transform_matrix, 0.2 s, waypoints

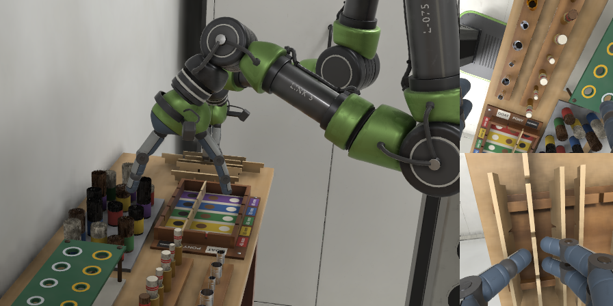R 397 -445 36, 0 8 -100, 1 100 8, 9, tips 0 -14 145, 12 13 147, -12 12 147. L 360 161 223, 0 0 -100, 96 26 0, 126, tips 0 75 145, 12 -74 147, -12 -74 147. Base. Camera 160 1187 675, 11 -93 -36, -99 -14 5
right matrix: -1.000 0.011 0.000 0.397 0.011 0.997 0.083 -0.445 0.001 0.083 -0.997 0.036; gripper: 0.009; thumb: 0.000 -0.014 0.145; index: 0.012 0.013 0.147; middle: -0.012 0.012 0.147
left matrix: -0.263 0.965 -0.004 0.360 0.965 0.263 0.000 0.161 0.001 -0.004 -1.000 0.223; gripper: 0.126; thumb: 0.000 0.075 0.145; index: 0.012 -0.074 0.147; middle: -0.012 -0.074 0.147
base: 0.000 0.000 0.000

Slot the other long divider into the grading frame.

right matrix: -1.000 0.011 -0.001 0.397 0.011 0.996 0.083 -0.445 0.002 0.083 -0.997 0.036; gripper: 0.008; thumb: 0.000 -0.012 0.145; index: 0.012 0.011 0.147; middle: -0.012 0.010 0.147
left matrix: -0.263 0.965 -0.004 0.360 0.965 0.263 0.001 0.161 0.002 -0.004 -1.000 0.223
